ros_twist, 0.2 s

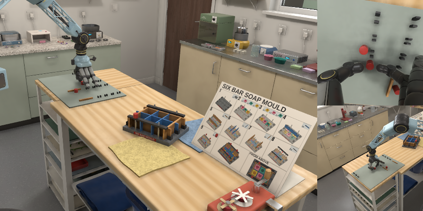R 812 162 24, -1 -1 -100, -26 -97 1, 31, tips 0 -28 158, 30 122 159, 0 26 161, -30 123 158. Camera -442 -1201 681, 77 49 -40, 55 -83 5

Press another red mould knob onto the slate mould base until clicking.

twist: {linear: {x: -0.002, y: 0.000, z: -0.003}, angular: {x: 0.00, y: 0.00, z: 0.00}}
gripper: {position: 0.031}
thumb: {thumb_x: 0.000, thumb_y: 0.000, thumb_z: 0.000}
index: {index_x: 0.000, index_y: 0.000, index_z: 0.000}
middle: {middle_x: 0.000, middle_y: 0.000, middle_z: 0.000}
ring: {ring_x: 0.000, ring_y: 0.000, ring_z: 0.000}
